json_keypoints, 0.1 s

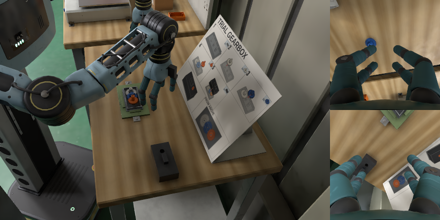R 502 27 992, 0 0 -100, 26 96 0, 82, tips 19 -50 132, 19 49 133, -19 49 133, -19 -49 133. L 330 360 942, 0 0 -100, -95 -31 0, 30, tips 19 23 131, 19 -23 131, -19 -22 131, -19 23 131. Base. Camera 690 -567 1589, -18 66 -73, 95 31 4
{"right": {"points": [501.4, 27.0, 1112.3, 488.0, -22.9, 992.5, 515.1, 76.0, 992.2], "thumb": [18.6, -50.0, 132.0], "index": [18.6, 48.7, 132.8], "middle": [-18.6, 48.7, 132.8], "ring": [-18.6, -48.7, 132.8]}, "left": {"points": [330.2, 359.8, 1062.1, 306.7, 352.7, 942.0, 353.9, 367.9, 942.1], "thumb": [18.6, 22.7, 131.3], "index": [18.6, -23.1, 131.0], "middle": [-18.6, -22.4, 130.9], "ring": [-18.6, 22.7, 130.9]}, "base": [0.0, 0.0, 0.000]}

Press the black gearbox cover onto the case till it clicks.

{"right": {"points": [528.1, -22.8, 1083.7, 500.3, -62.6, 963.6, 556.2, 17.9, 963.9], "thumb": [18.6, -46.0, 132.0], "index": [18.6, 42.7, 132.8], "middle": [-18.6, 42.7, 132.8], "ring": [-18.6, -42.7, 132.8]}, "left": {"points": [330.0, 360.0, 1062.0, 306.5, 352.9, 942.0, 353.7, 368.1, 942.1], "thumb": [18.6, 22.6, 131.3], "index": [18.6, -23.2, 131.0], "middle": [-18.6, -22.3, 130.6], "ring": [-18.6, 22.0, 130.7]}, "base": [0.1, 0.0, 0.000]}
